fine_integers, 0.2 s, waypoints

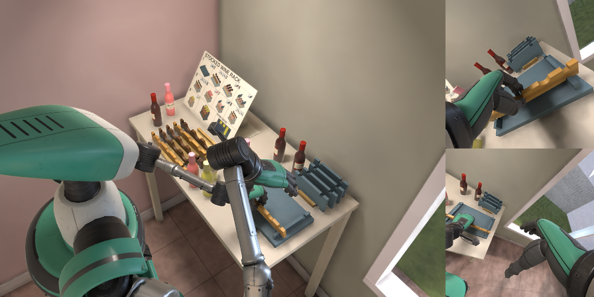R 397 -153 437, 0 0 -100, 100 0 0, 96, tips 15 -12 123, 21 106 124, 4 106 125, -13 107 122, -28 104 102. L 524 46 72, 26 4 -97, -95 -17 -26, 6, tips 15 -38 123, 23 -59 125, 6 -59 124, -9 -41 57, -20 -38 54. Base. Camera 87 -576 1093, 31 64 -70, 91 -42 1
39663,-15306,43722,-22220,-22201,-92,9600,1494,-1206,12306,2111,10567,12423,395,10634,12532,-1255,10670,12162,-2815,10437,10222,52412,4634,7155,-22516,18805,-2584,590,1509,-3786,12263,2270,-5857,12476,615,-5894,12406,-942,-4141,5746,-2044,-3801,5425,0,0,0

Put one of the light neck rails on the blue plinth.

39648,-15276,43732,-22221,-22202,-90,9600,1492,-1200,12307,2112,10562,12425,393,10631,12533,-1256,10666,12164,-2816,10434,10224,52168,4611,7210,-22697,18944,-2414,0,1749,-5738,11434,2132,-4756,12041,584,-4996,11974,-959,-4155,5703,-1950,-3826,5434,0,1,1
